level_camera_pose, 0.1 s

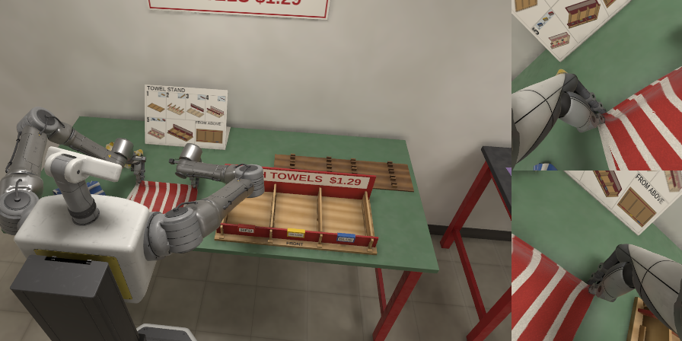R -260 1328 1274, -3 96 -28, 9 28 96, 0, tips 17 41 134, 26 52 135, 6 52 134, -11 47 60. L -515 1327 1301, -3 96 -27, -10 -27 -96, 0, tips 17 -40 134, 26 -53 135, 6 -51 135, -11 -47 60. Base. Camera 1363, 1 70 72, 100 -1 0
R435832568497596472509528596000t500500500i500500500m500500500r500500500 L371832575497596473490473404000t500500500i500500500m500500500r500500500 B500500500

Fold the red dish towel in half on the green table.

R435833572497595469509531595000t504532484i495484492m498487492 L371833579496595470490469405000t504467484i494517492m499516490
